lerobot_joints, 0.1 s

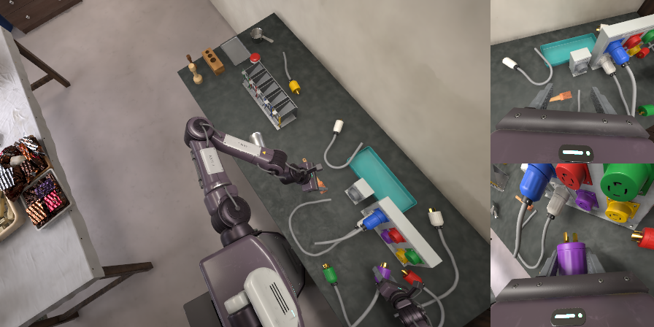R joints 17 43 -24 85 -70 -8 57, 481 -185 146, 16 61 -78, 63 -67 -40, 49. L joints 57 89 -85 134 -24 -28 92, 444 244 279, 63 -23 -75, -34 -94 0, 74. Torso joints 898. Base. Camera 170 75 1393, 2 33 -94, 89 -44 -13
{"right_j1.pos": 17.4, "right_j2.pos": 42.6, "right_j3.pos": -24.2, "right_j4.pos": 85.4, "right_j5.pos": -69.6, "right_j6.pos": -8.1, "right_j7.pos": 57.3, "right_grip.pos": 44, "left_j1.pos": 57.3, "left_j2.pos": 89.4, "left_j3.pos": -85.4, "left_j4.pos": 133.9, "left_j5.pos": -24.2, "left_j6.pos": -28.1, "left_j7.pos": 91.9, "left_grip.pos": 67, "t1.pos": 898.5, "forward.pos": 0.0, "left.pos": 0.0, "turn_left.pos": 0.0}

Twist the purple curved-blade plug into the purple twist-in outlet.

{"right_j1.pos": 15.1, "right_j2.pos": 40.1, "right_j3.pos": -22.4, "right_j4.pos": 87.2, "right_j5.pos": -67.3, "right_j6.pos": -9.6, "right_j7.pos": 64.9, "right_grip.pos": 35, "left_j1.pos": 57.3, "left_j2.pos": 89.4, "left_j3.pos": -85.4, "left_j4.pos": 134.0, "left_j5.pos": -24.1, "left_j6.pos": -28.1, "left_j7.pos": 91.9, "left_grip.pos": 67, "t1.pos": 898.5, "forward.pos": 0.0, "left.pos": 0.0, "turn_left.pos": 0.0}
